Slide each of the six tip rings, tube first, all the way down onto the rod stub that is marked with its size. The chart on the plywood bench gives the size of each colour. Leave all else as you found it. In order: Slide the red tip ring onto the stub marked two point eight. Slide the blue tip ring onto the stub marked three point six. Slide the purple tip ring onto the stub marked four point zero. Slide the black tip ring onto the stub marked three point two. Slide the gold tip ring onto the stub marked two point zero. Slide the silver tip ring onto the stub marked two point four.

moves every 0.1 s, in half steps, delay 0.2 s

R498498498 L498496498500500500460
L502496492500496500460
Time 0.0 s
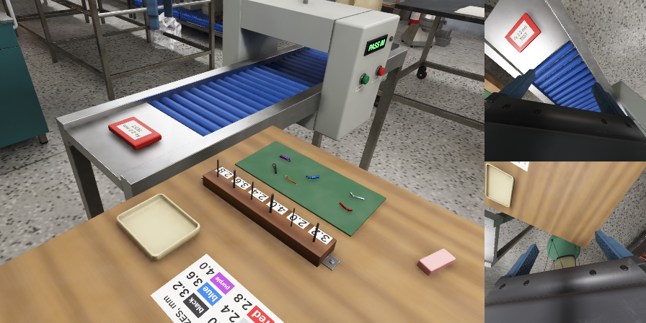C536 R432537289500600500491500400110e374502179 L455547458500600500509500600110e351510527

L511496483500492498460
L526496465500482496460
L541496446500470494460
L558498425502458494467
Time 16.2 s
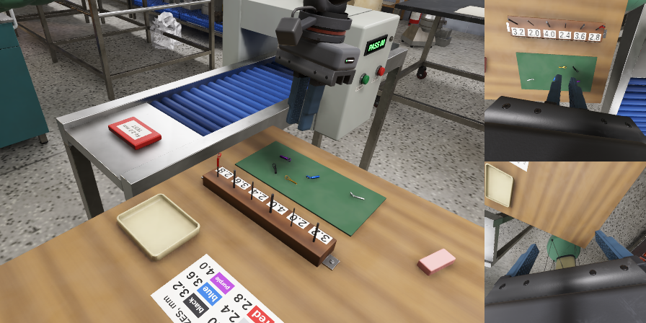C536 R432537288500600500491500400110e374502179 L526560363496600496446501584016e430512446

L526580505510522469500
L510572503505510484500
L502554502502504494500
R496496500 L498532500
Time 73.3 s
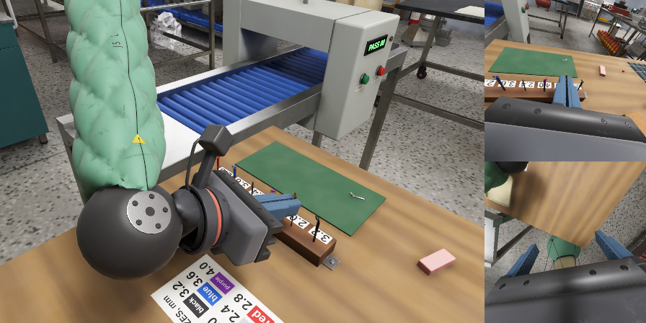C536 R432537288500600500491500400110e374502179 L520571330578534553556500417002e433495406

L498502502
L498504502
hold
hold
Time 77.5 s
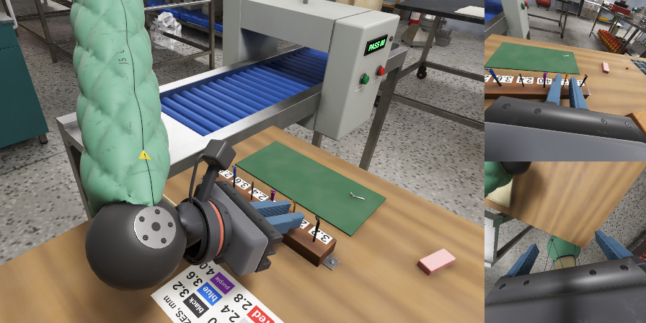C536 R432537288500600500491500400110e374502179 L520576330578534553556500417016e434498405

L500496502500500500484
L500496502
hold
hold
hold
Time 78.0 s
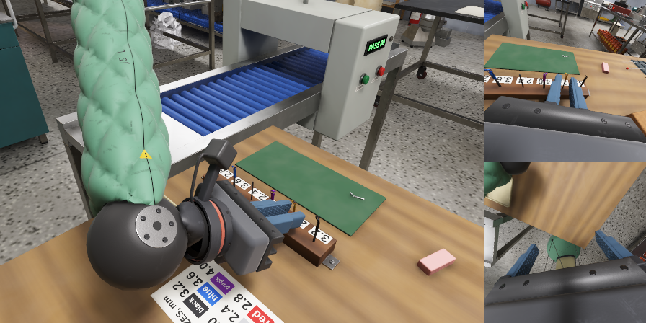C536 R432537288500600500491500400110e374502179 L521576330578534553556500417008e434498405

hold
L498500502
L498502502
L498506502
L498508502
hold
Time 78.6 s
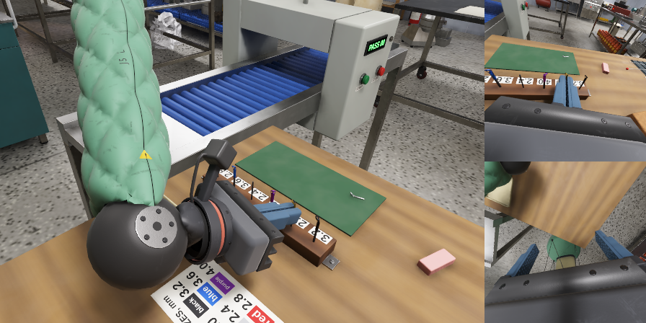C536 R432537288500600500491500400110e374502179 L521576331578534553556500417002e434498405

L498506502
hold
hold
L498502502
L498500502498500500514
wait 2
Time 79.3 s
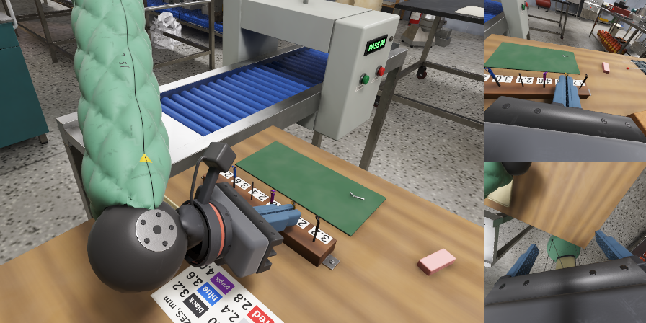C536 R432537288500600500491500400110e374502179 L521576331578533553556500417002e434498405

hold
L498496502
hold
hold
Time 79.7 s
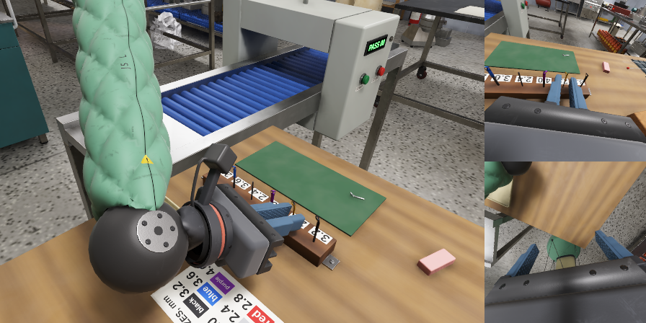C536 R432537288500600500491500400110e374502179 L521577330578534553556500417016e434499405

hold
L496482500
L494464498500498502500
L496440500496490506500
L500428504491478513500e497492486
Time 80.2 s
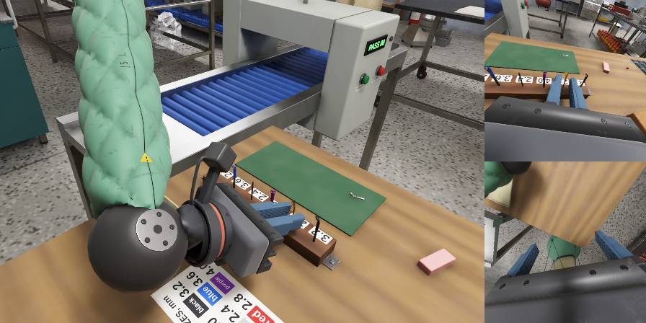C536 R432537288500600500491500400110e374502179 L521576330578534553556500417016e434498405

L519434515477456523500e504514472
L533456522466436532500e514546455
L544476528454424535500e519572447
L544490528447420529500e519582441
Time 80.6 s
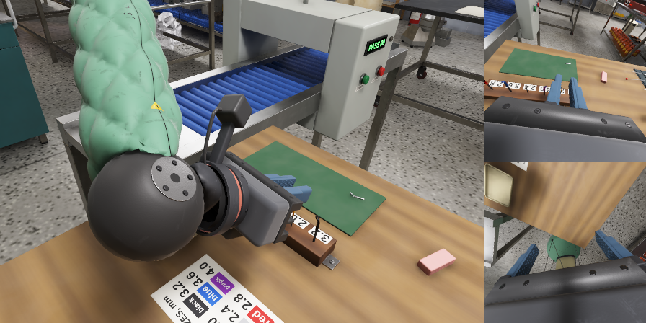C536 R432537288500600500491500400110e374502179 L522564331565544562569499428016e433495404

L544494528443420521500e517580439
L541492526443420513500e511574439
L540492528440420503500e510562453
L540494530440418495500e507552474
